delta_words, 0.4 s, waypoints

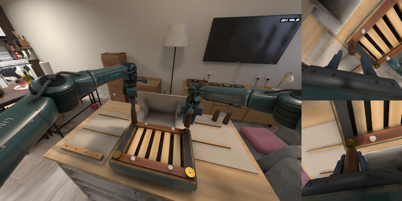R 224 422 453, 0 100 0, -97 0 24, 35. L -109 331 506, -1 100 1, 29 1 -96, 56. Base. Camera 583, 0 52 86, 100 0 0

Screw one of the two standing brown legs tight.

R left 5 down 5 near 20 tipnear 1 close 35 L right 0 B500500500
